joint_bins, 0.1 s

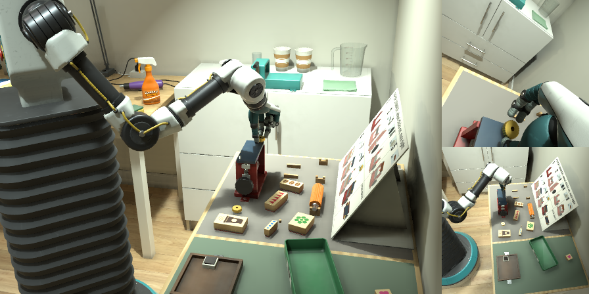R joints 26 14 92 35 -86 -32, 546 -254 138, 0 0 -100, 81 59 0, 30, tips 16 24 125, 24 69 125, 6 69 125, -10 43 57, -22 42 52. Torso joints 424. Base. Camera -114 -1438 728, 37 83 -42, 90 -42 -4

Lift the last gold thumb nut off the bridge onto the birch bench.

124 116 131 92 134 164 83 128 128 128 128 128 128 128 129 129 128 128 128 128 127 129 128 128 128 128
